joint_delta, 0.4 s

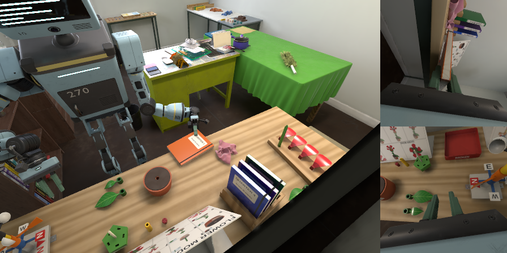R joints 72 57 -66 127 34 -70 -122, 502 -223 169, 63 13 -77, 21 -98 0, 26. L joints 26 -2 70 79 84 -93 167, 384 451 17, 91 -42 -1, 0 -3 100, 16. Torso joints 448. Base. Camera 1030 107 796, -65 31 -69, 46 89 -4

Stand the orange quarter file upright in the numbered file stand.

L521467491668471541434484 B500500500
